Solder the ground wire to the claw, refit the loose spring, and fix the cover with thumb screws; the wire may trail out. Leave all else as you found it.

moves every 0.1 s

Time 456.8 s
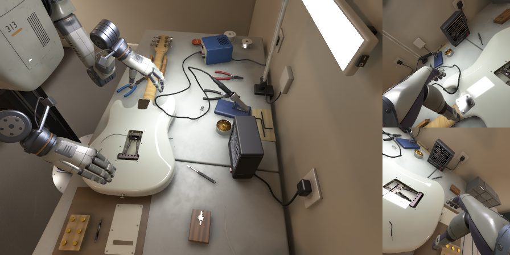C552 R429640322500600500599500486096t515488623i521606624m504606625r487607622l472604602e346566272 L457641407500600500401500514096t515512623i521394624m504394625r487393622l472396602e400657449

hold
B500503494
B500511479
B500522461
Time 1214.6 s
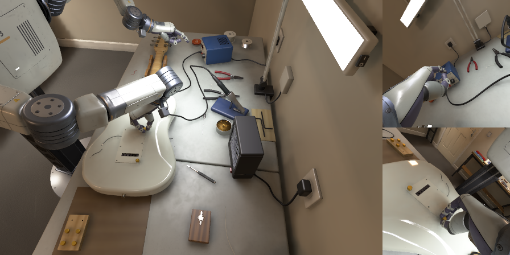C552 R458659371501600499400501498002t515538624i524553626m506556625r490543556l478542551e423594325 L482645485536593509410537479000t533422594i529390621m505460564r490463559l478463554e400573538

R499500499501561500500t500511497i498495498e483509456
R499500499501561500500t502512496i498495498m500493497
R499500499501561500500t502513495e474506449
R499500500501561500500m500492496
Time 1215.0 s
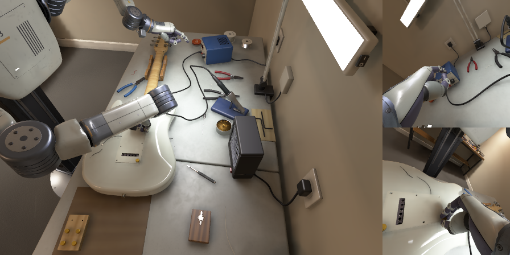C552 R457659371501600499427501569001t514538624i524552626m506557625r490543556l478542551e415598309 L482645485536593509410537479000t533422594i529390621m505460564r490463559l478463554e400573538

R499500500501562500500t503512496
R499499500501561500500e467496455
R500499500501558500500
R500499500501552500500
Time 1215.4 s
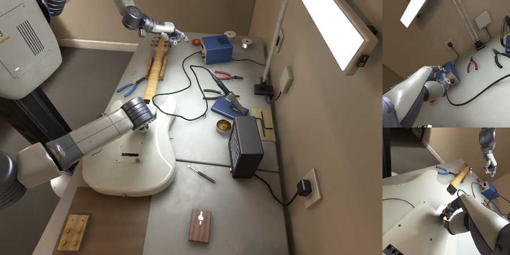C552 R457659371500600499496501600001t514538624i524553626m506557625r490543556l478542551e404597292 L482645485536593509410537479000t533422594i529390621m505460564r490463559l478463554e400573538

R500500500500548499500
R500500500500543499500
R500500500500542499500
R500500501501541500500e493503494
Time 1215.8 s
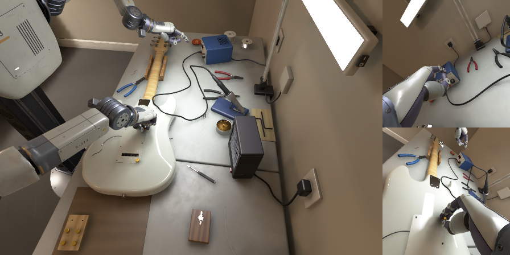C552 R457659371500600499552501585002t515538624i524553626m506557625r490543556l478542551e398592286 L482645485536593509410537479000t533422594i529390621m505460564r490463559l478463554e400573538

R500500501501542500500
R500500501500545500500
R501500501500549500500
R501500501500554500500
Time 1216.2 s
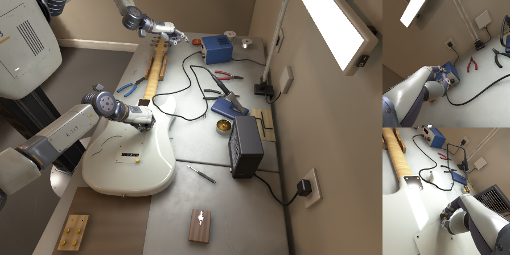C552 R456659372500600500590500544001t515538624i524553626m506557625r490543556l478542551e398599287 L482645485536593509410537479000t533422594i529390621m505460564r490463559l478463554e400573538

R502500500500558500500e519528530
R502500500500560499500
R502500500500561500500e526524545
R502500500499561500500
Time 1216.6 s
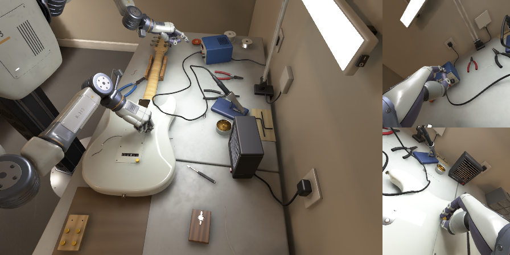C552 R457659372500600501596500471002t515538624i524553626m506556625r490543556l478542551e405610300 L482645485536593509410537479000t533422594i529390621m505460564r490463559l478463554e400573538

R501500499499561501500e526514552
R501500500499560501500e531488547
R501500499499559501500e536457541
R501500499499560500500e534445538
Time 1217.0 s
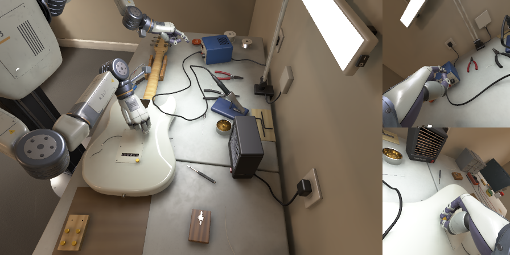C552 R457659372500600501549500413002t515537624i524552626m506556625r490543556l478542551e416607317 L482645485536593509410537479000t533422594i529390621m505460564r490463559l478463554e400573538

R501499499499558500500e525454534
R501499499500540500500e514474523
R500499499500519501500
hold
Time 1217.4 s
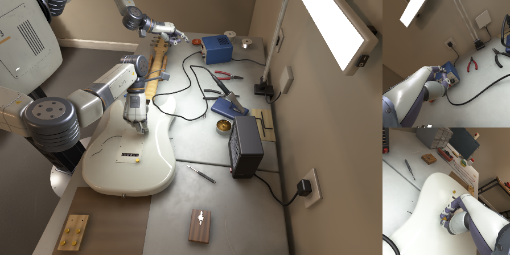C552 R458659372501600499497499400002t514537624i524552626m506556625r490543556l478542551e423596326 L482645485536593509410537479000t533422594i529390621m505460564r490463559l478463554e400573538

hold
Rt501513496
R500500500500500500500
hold
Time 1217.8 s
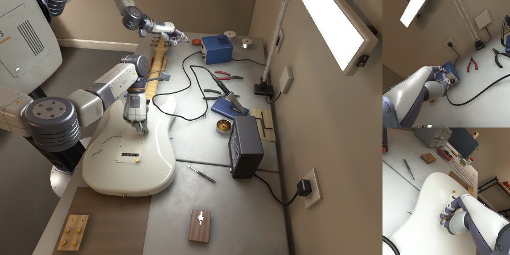C552 R458659372501600499496499400002t514537624i524552626m506556625r490543556l478542551e423596326 L482645485536593509410537479000t533422594i529390621m505460564r490463559l478463554e400573538

hold
hold
hold
hold
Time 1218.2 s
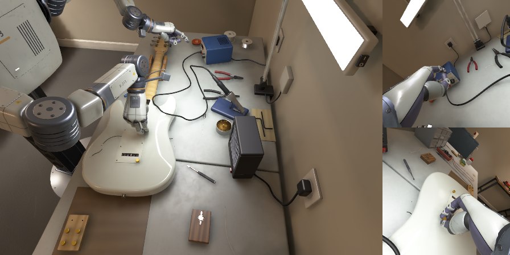C552 R458659372501600499496499400002t514537624i524552626m506556625r490543556l478542551e423596326 L482645485536593509410537479000t533422594i529390621m505460564r490463559l478463554e400573538

hold
hold
Rt501511496i499496498m500494497
Rt501509497m500495498e502491501
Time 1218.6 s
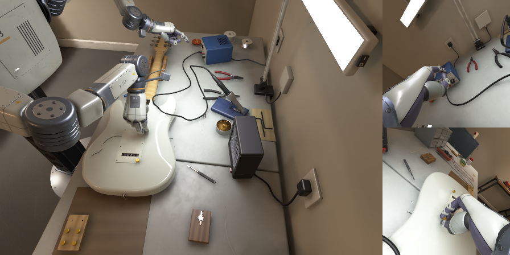C552 R458659372501600499496499400002t514537624i524552626m506556625r490543556l478542551e423596326 L482645485536593509410537479000t533422594i529390621m505460564r490463559l478463554e400573538

Re503483501
Rt500507498i499497499m500496498e504479503
R500500500501499500500t500503499i500499500m500499499e503482502
R500500499501498501500t500499500i500501500m500501500e502486501
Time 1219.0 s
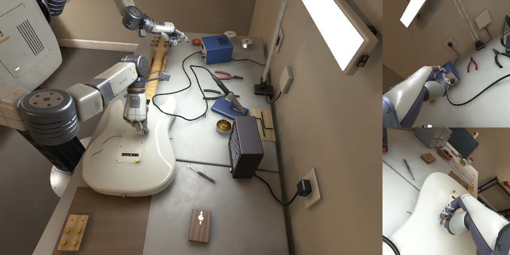C552 R458659372501600500496500400003t514537624i524553626m506557625r490543556l478542551e424589327 L482645485536593509410537479000t533422594i529390621m505460564r490463559l478463554e400573538

R500500499500497500500t500497500i500503500m500503500e502488502
R500500499500493500500t500495500i500505500m500505500e501487499
R500500500500475500500t501494500i501510500m500507500r500500503l501498502
R500500500500455500500t501496500i500508500m500503500r500499504l501498506
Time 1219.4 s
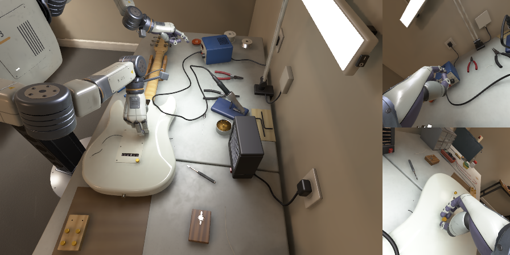C552 R458659372501600500508500400013t514532624i524558625m506562625r490543557l478541551e425584327 L482645485536593509410537479000t533422594i529390621m505460564r490463559l478463554e400573538

R499500500500440500500t501499500r500498507l500499504
R499500499500436500500i499501500r500499504l500499502
R499499499500435500500r500501503l500500502e484473461
R499499500500436500500r500500502e481469461
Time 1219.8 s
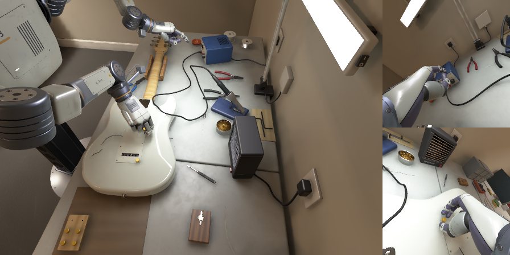C552 R457659372500600500577500436017t515531624i524563625m506563625r490541563l478539556e421576315 L482645485536593509410537479000t533422594i529390621m505460564r490463559l478463554e400573538

R499499500500436500500r500500502e478471462
R499500500500436500500l500500502e475476461
R500500499500435500500r500499501e475477466
R500500499501437500500r500499501e480472479
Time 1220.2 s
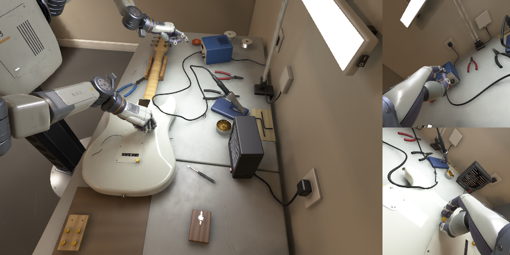C552 R457659372500600499599501513017t515531624i524563625m506563625r490541565l478539559e412566301 L482645485536593509410537479000t533422594i529390621m505460564r490463559l478463554e400573538

R501500499501441500500r500499501l501500501
R501499500501445500500
R504498500502456499500e508455538
R505497501502473498500e508469532
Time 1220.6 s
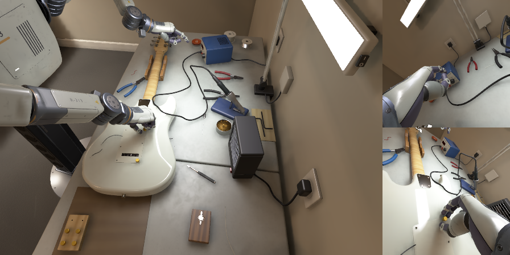C552 R457659372501600499567500575017t515531624i524563625m506563625r490540566l479539559e411551306 L482645485536593509410537479000t533422594i529390621m505460564r490463559l478463554e400573538

R501499500501485500500e504487517
R498501499500491501500
R499501498499492501500e501500502
R500500499499492500500
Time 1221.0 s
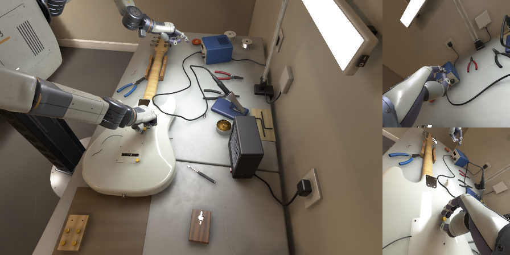C552 R457659371500600500553500585017t515531624i524563625m506563625r490540566l479539559e412548311 L482645484536593509410537479000t533422594i529390621m505460564r490463559l478463554e400573538

R501500500500492500500
R501500500500492500500
R500500500500492500500
R500500500500492500500
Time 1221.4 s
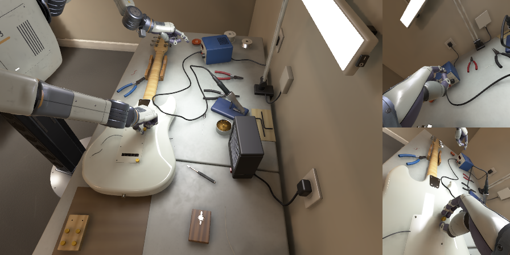C552 R457659371500600500544500590017t515531624i524563625m506563625r490540566l479539559e412549310 L482645485536593509410537479000t533422594i529390621m505460564r490463559l478463554e400573538

R500500500500491500500
R500500500500491500500
R501500500500492500500
R500500500500492500500
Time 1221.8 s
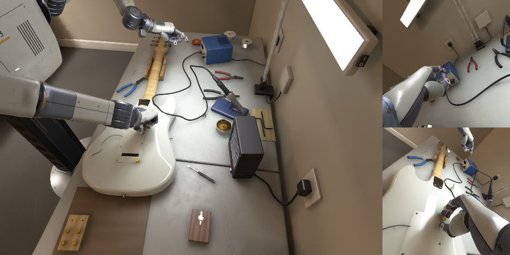C552 R457659371500600500534500594017t515531624i524563625m506563625r490540566l479539559e412550310 L482645485536593509410537479000t533422594i529390621m505460564r490463559l478463554e400573538

R500500500500492500500
R500499500500488500500
R500499501501472500500e504520494
R501500502501452500500e508541491
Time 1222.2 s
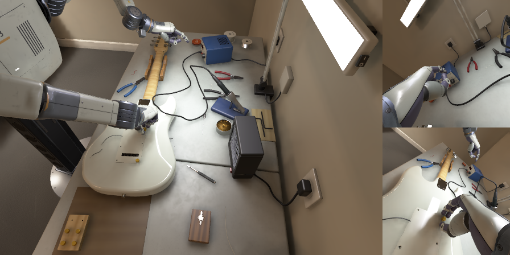C552 R457658372501600500517500599017t515531624i524563625m506563625r490540566l479539559e413553309 L482645485536593509410537479000t533422594i529390621m505460564r490463559l478463554e400573538

R501501500500440500500e512553496
R502501498499436500500e516556509
R501501498499436500500e518549523
R500500499499435500500
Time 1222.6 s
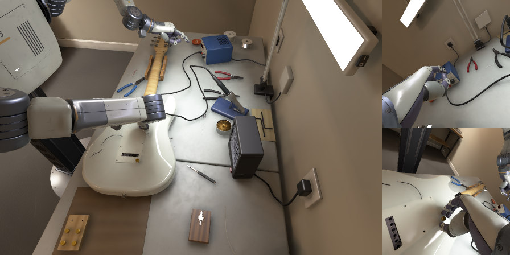C552 R458659371501600500442500582017t515531624i524563625m506563625r490540566l479539559e418572311 L482645484536593509410537479000t533422594i529390621m505460564r490463559l478463554e400573538

R499500500499435500500
R500499501499435500500
R499500502499435501500e514512545
R499500502499435501500e508520533 Le501499500
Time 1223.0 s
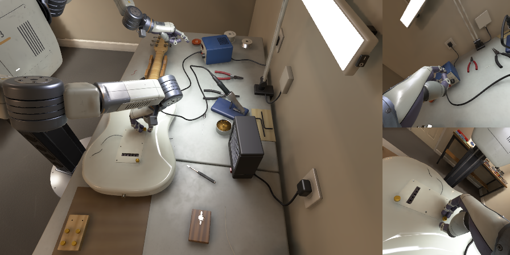C552 R458659371501600500401501512017t515531624i524563625m506563625r490540566l479539560e425578327 L482645485536593509410537479000t533422594i529390621m505460564r490463559l478463554e400574538

R499500502499436501500e503526520
R500500501499439500500e500526510
R500500502499458500500e499519505
hold
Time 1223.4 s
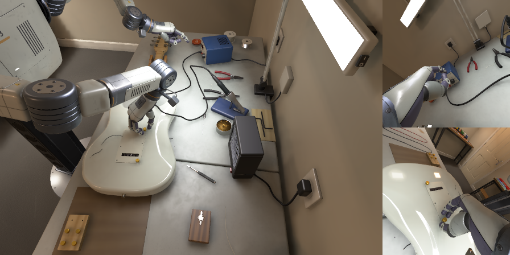C552 R458659371500600500419500442017t515531624i524563625m506563625r490540566l479539560e426587332 L482645485536593509410537479000t533422594i529390621m505460564r490463559l478463554e400573538

hold
R500500500500499500500
hold
R500500500
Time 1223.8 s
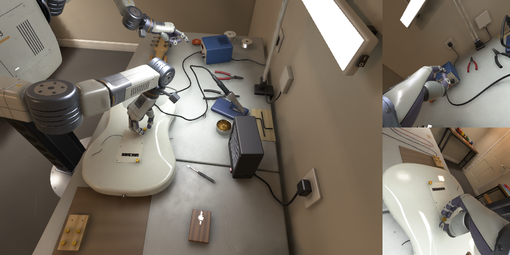C552 R458659371500600500421500438017t515531624i524563625m506563625r490540566l479539560e426588333 L482645485536593509410537479000t533422594i529390621m505460564r490463559l478463554e400573538

hold
hold
hold
Re501490502
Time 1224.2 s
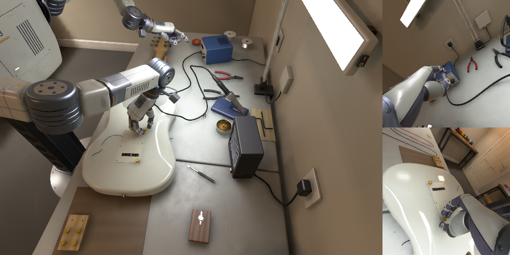C552 R458659372500600500421500439017t515531624i524563625m506563625r490540566l479539560e426588333 L482645485536593509410537479000t533422594i529390621m505460564r490463559l478463554e400573538

Re503480507
Re503471510
Re502470512 Le500499500
R500500500e501471514
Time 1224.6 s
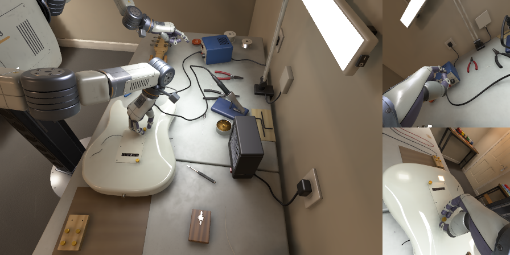C552 R458659372500600500421500438017t515531624i524563625m506563625r490540566l479539560e427579336 L482645485536593509410537479000t533422594i529390621m505460564r490463559l478463554e400573538

R499500500500501500500t500505500i500495500m500496500e501478513
R499500501e500490506
R499500502500502500500t500505500i500495500m500496500e500501500
R500501501500503500500t500505500i500495500m500496500e500508496
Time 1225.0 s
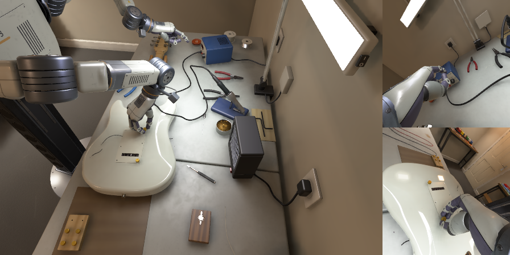C552 R457659372500600500420500439009t515535625i524558625m506559625r490540566l479539560e427574339 L482645485536593509410537479000t533422594i529390621m505460564r490463559l478463554e400573538

R500500500500503500500t500505500i500495500m500496500e499505495
R500500500500503500500t500500499i500500499m500496500e500503498
R500500500500513500500t500504499i499498499m500499500e500502498
R500500500500533500500t501510497i499495499m500498499r500500499l500500499
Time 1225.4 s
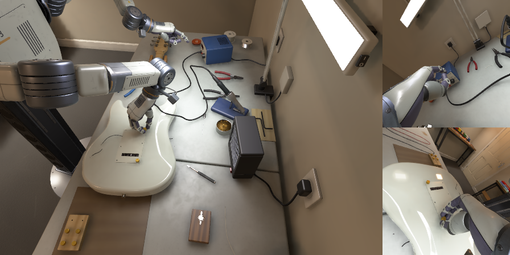C552 R457659372500600500416500445006t515536625i524557625m506556626r490540566l479539560e427575338 L482645485536593509410537479000t533422594i529390621m505460564r490463559l478463554e400574538

R500500499500552500500t501514495i498492498m499496497r500500497l500500497
R500500499501562500500t502514495m499495497l501500497
R499500499501564500500t503514495i498492497m500495497r500500497
R499500500501564500500m500496498r500500497l501501498e487498453 Le500500500
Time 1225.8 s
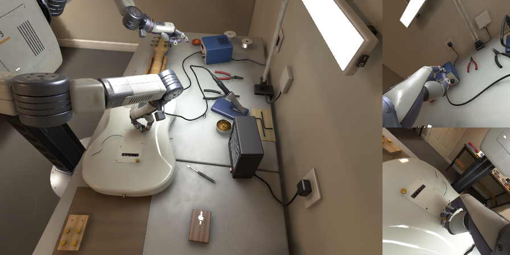C552 R458659372501600500401501513002t513538624i524555626m506555624r490540563l479539557e425579327 L482645485536593509410537479000t533422594i529390621m505460564r490463559l478463554e400573538

R499500500500565500500l500500498
R499499500500564500500r500500497l500500498
R498499500501564500500l500500498
R498499500501564499500r500501497l500501498
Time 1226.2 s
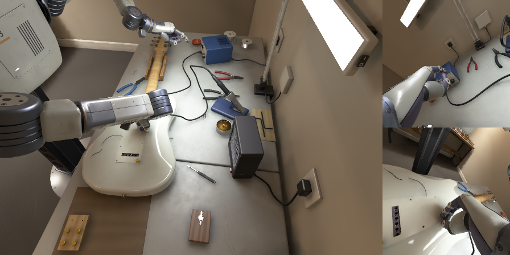C552 R457659371500600499442501582002t513538624i524555626m506555624r490540559l479540554e418576309 L482645485536593509410537479000t533422594i529390621m505460564r490463559l478463554e400573538

R498500501501565499500
R499499501500564500500t505514495l500501498
R499499502501555500500t505514496r500501499
R499499502501537500500
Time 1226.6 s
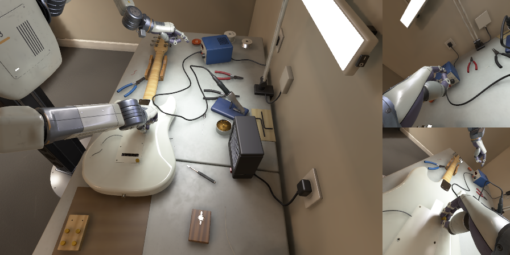C552 R457659371500600499519501598002t513538624i524555626m506555624r490541557l478541552e410564299 L482645484536593509410537479000t533422594i529390621m505460564r490463559l478463554e400573538

R499500501500519499500
R499500501500510499500r499501499l500501499
R499500501500507499500
R499500502500507500500
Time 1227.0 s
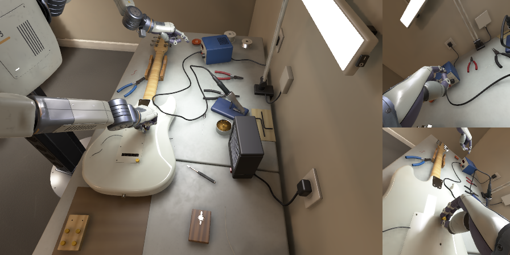C552 R457659371500600501539499592002t513538625i524555626m506555624r490542556l478542551e410557302 L482645485536593509410537479000t533422594i529390621m505460564r490463559l478463554e400573538

R500500502499507500500
R500500502499507500500t506515495m500496499r500501500
R499500502499507500500
R499500502499507500500
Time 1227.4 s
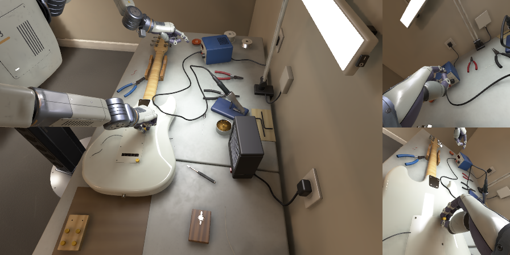C552 R457659371500600500548500588002t514537625i524555626m506555625r490543556l478542551e411553305 L482645485536593509410537479000t533422594i529390621m505460564r490463559l478463554e400573538

R499500502500507500500
R499499503501507499500
R500499503500507499500
R500499502499508499500e502490511
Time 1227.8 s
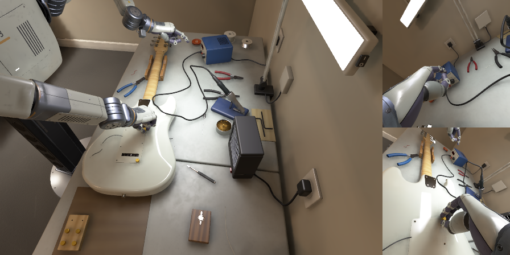C552 R457659372500600501557499582002t514537625i524555626m506555625r490543556l478542551e411549309 L482645484536593509410537479000t533422594i529390621m505460564r490463559l478463554e400574538

R500499503499508500500
R500500502499512500500e500499501
R500500502499528500500e500505496
R500500502499546500500e502514493
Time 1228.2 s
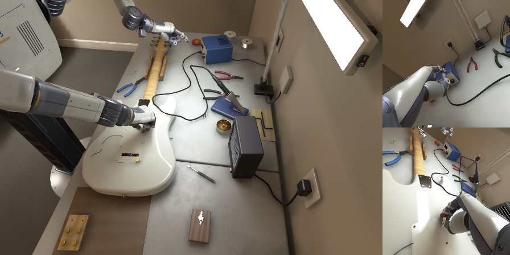C552 R457659372501600501571499570002t514537625i524554625m506554625r490543556l478542551e412548310 L482645484536593509410537479000t533422594i529390621m505460564r490463559l478463554e400573538

R499500502499558501500
R500500503499562500500e512533500
R501500503500562500500e515551500
R501500503500562500500e517562505
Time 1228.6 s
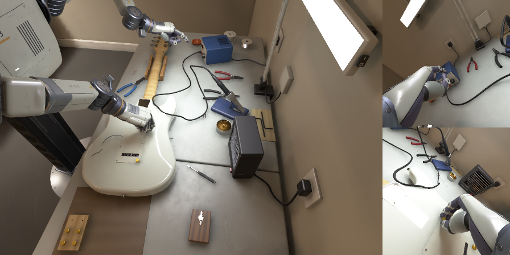C552 R457659372501600500600499500002t514537625i524555626m506554625r490543556l478542551e415559308 L482645485536593509410537479000t533422594i529390621m505460564r490463559l478463554e400574538

R501500502500563500500t507515495
R501500502499564500500
R502500502499564500500e519531541
R502500502500564500500
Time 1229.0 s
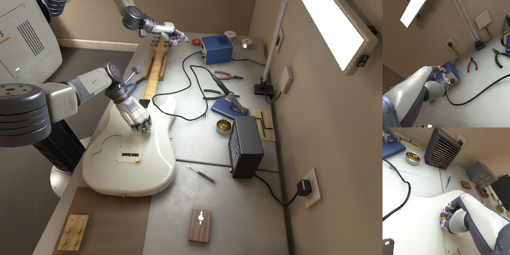C552 R457659372500600500569500428002t516537625i524555626m506554625r490543556l478542551e422576317 L482645485536593509410537479000t533422594i529390621m505460564r490463559l478463554e400574538

R502500502500564500500e511528534
R502500501500562500500
R502500501499544501500
R501500501t504515495i498491497
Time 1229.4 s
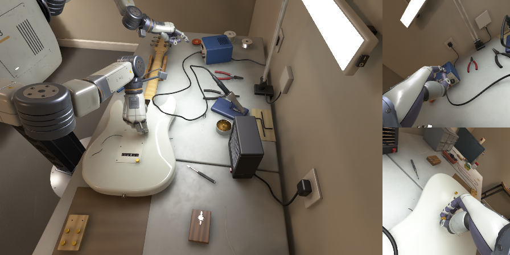C552 R457659372500600500501500400002t516537625i524555626m506554625r490543556l478542551e425586327 L482645485536593509410537479000t533422594i529390621m505460564r490463559l478463554e400573538

R501500501500505500500
Rt503513496i498492497m500499499
Rt503511496i498493497
Rt502506498i499496498
